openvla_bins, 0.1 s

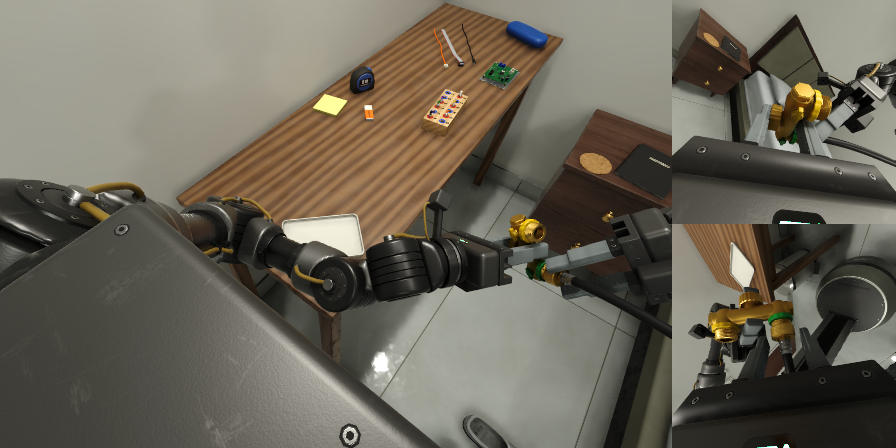R 311 74 483, -73 35 59, 61 72 33, 43. L 280 33 521, 96 -13 26, 28 20 -94, 36. Camera 644, 0 -59 -81

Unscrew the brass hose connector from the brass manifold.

128 128 128 116 120 168 100 128 128 128 128 128 128 0
